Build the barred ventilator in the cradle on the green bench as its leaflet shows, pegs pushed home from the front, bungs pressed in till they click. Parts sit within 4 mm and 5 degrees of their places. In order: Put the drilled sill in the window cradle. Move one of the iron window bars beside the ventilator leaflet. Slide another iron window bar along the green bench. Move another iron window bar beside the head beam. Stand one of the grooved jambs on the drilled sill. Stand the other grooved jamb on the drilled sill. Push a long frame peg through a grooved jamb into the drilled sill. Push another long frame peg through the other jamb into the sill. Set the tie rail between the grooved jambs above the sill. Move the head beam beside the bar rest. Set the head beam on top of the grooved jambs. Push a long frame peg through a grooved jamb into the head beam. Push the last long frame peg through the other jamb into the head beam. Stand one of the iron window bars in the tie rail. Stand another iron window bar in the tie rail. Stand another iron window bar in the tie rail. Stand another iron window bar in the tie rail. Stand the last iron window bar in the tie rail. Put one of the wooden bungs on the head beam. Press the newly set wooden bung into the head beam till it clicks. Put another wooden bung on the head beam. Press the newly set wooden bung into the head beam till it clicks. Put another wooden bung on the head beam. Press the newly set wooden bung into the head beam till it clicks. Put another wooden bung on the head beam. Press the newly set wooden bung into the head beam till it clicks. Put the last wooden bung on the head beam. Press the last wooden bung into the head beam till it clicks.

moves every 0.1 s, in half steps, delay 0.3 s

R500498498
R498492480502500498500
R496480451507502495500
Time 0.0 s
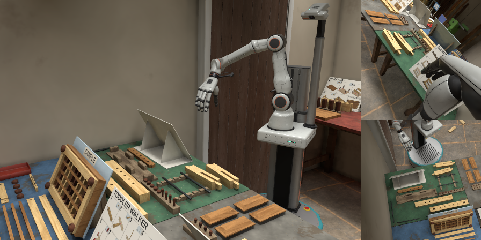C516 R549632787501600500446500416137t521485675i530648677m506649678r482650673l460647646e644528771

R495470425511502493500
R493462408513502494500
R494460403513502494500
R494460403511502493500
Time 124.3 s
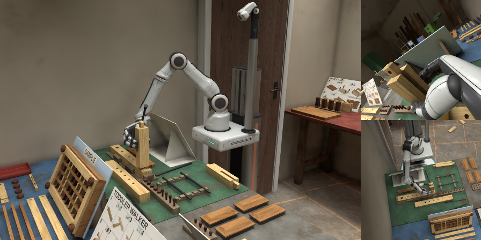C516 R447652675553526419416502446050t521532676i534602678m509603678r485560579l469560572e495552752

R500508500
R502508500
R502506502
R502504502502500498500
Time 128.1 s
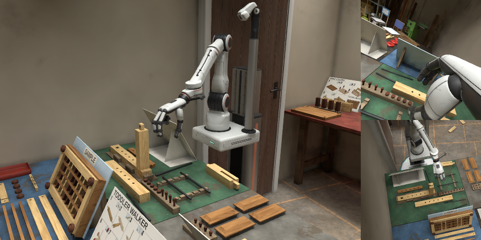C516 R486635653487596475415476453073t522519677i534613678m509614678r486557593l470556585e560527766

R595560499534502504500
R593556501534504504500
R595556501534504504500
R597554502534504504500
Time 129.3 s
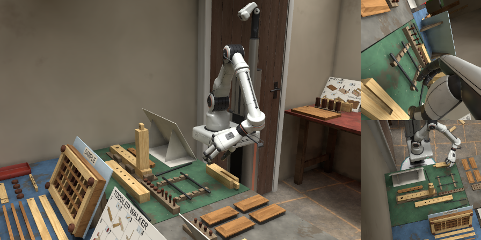C516 R547670657467582548414495450073t522519677i534613678m509614678r486557593l470556585e572540714

R501530510
hold
hold
hold
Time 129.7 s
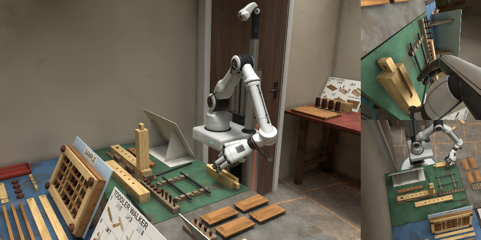C516 R557683661466573558413499450073t522519677i534613678m509614678r486557593l470556585e581551703

hold
hold
hold
R496500502
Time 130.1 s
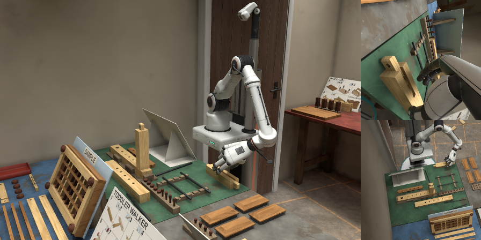C516 R557684661466574558413499451073t522519677i534613678m509614678r486557593l470556585e581552703

hold
hold
hold
R495524509
R490548517500502498500
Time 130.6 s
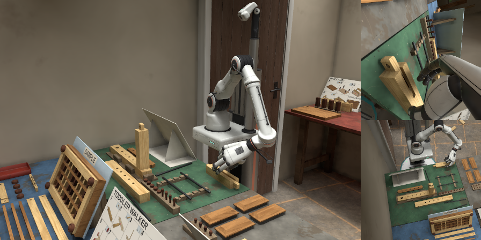C516 R556685661467574558413500451073t522519677i534613678m509614678r486557593l470556585e581552702

R490550519
R492536513
R495518507
R498506504
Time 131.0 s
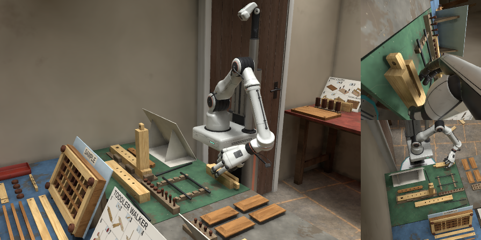C516 R555691664468574559412500452073t522519677i534613678m509614678r486557593l470556585e581554700

hold
hold
Rt500503500i500497500m500497500
Rt500505500i500495500m500494500
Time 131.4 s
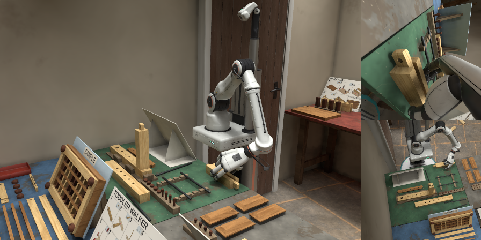C516 R554695665468574559412500452073t522519677i534613678m509614678r486557593l470556585e582556698

Ri500495500
Rt499504500i500495500m500494500
Rt499504500i500495500m500494500
Rt500504500i500495500m500494500
Rt500504500i500495500m500499500
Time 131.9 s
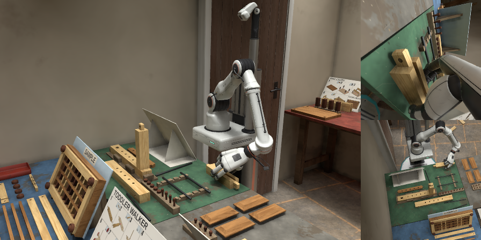C516 R554695665468574559412500452064t522523677i534609678m509608678r486557593l470556585e582556698

Rt500505500i499500500
Rt500501500i499499500m500498499
Rt501515497i499492498m500491497r500500498l500500498
Rt502530493i499483497m499483495r500500496l500500496
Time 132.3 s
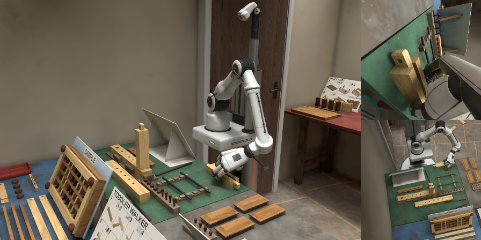C516 R554695665468574559412500452054t521528677i534603678m509604678r486557593l470556585e582556698

Rt504541487i498478495m499479493r500500496l501500496
R500494500r500500496l501501496
R500476500t504542487i498478494m499479493r500500496l501501496
R498452502t503541487r500501496
R494426501498502502500r500501496l500501497
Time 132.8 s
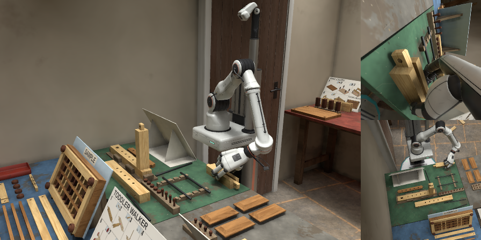C516 R554695665468574559412500452050t522531676i534601678m509601678r486557589l470556581e582556698

R484412502497506506500
R463420506493516511500r499501496l500501497
R444440511490524517500
R436456514487526521500t502541487r500501497l500501497
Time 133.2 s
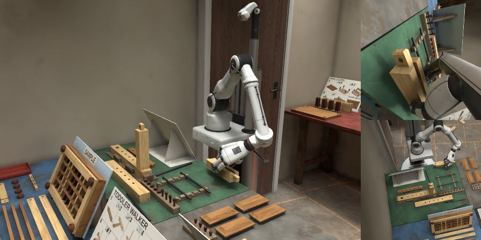C516 R553683665468575558412499453049t522531676i534601678m509601678r486558584l470557576e580550703

R438466513487526521500r500502498l500501498
R438470513485526520500
R438472513485526522500
R438474515485526522500
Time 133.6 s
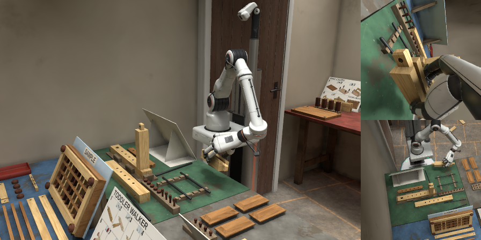C516 R542671667469577556406485469050t522531677i534601678m509601678r486559580l469559573e574544709

R438476513485526522500
R438474513485524522500
R440474513485524522500
R440472515483524522500
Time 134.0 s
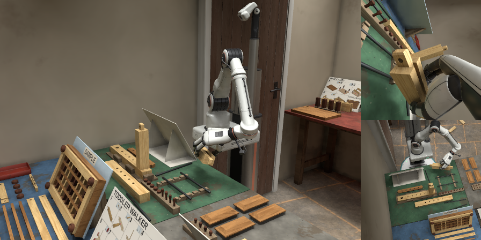C516 R528665669469579553406468492050t522531677i534601678m509601678r486560579l469559572e568544708

R440472515483524522500
R442472515485524520500
R442472517485524520500
R441470519483524522500
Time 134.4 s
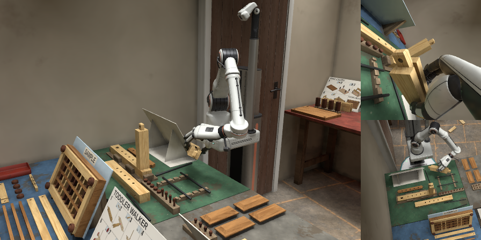C516 R515660672466581549412455514050t522530677i534601678m509601678r486560579l469559572e563543708

R443468521483526522500
R445468525485526520500
R442466529485524522500
R446466534485524522500
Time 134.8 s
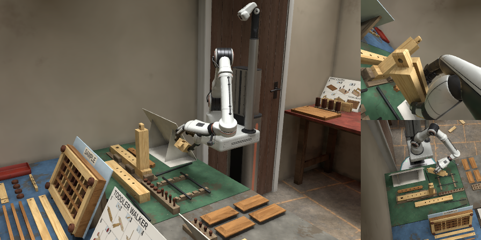C516 R502654675463581545424446536050t522530677i534601678m509601678r486560579l469559572e557543709

R452468532488524519500
R471480521493516511500
hold
hold
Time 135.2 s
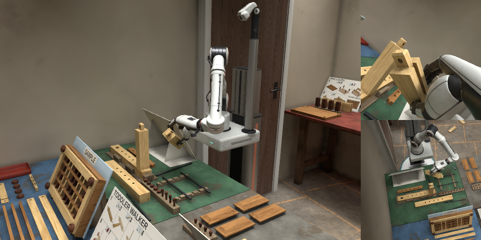C516 R488646682459581542444441558050t521530677i534601678m509601678r486560579l469559572e549541712

hold
hold
hold
R502496504
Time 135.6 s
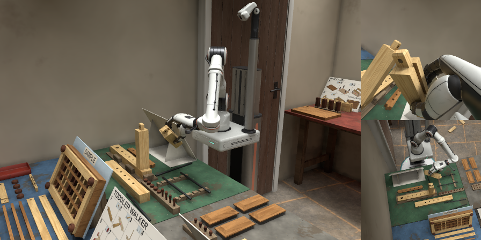C516 R487646683459581542447441561050t521530677i534601678m509601678r486560579l469559572e548541712

hold
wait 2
R477484519495510509500
R455470537488522517500
R448466546485528520500
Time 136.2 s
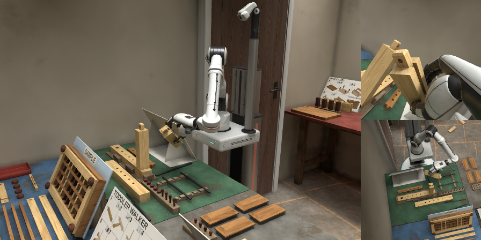C516 R487646683458580543447441560050t521530677i534601678m509601678r486560579l469559572e549541712

R450466546487528521500
R450470546487528521500
R448470550487528521500
R448474550489528521500
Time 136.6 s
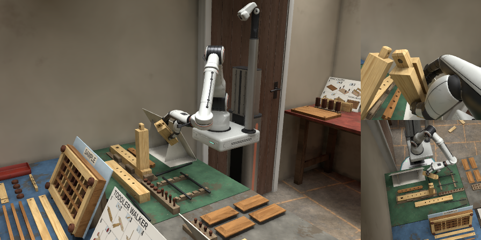C516 R479641690456579542462441571050t521530677i534601678m509601678r486560579l469559572e545540714

R448476550490530519500
R444480550490530519500
R439482551492530519500
R437486551492530519500
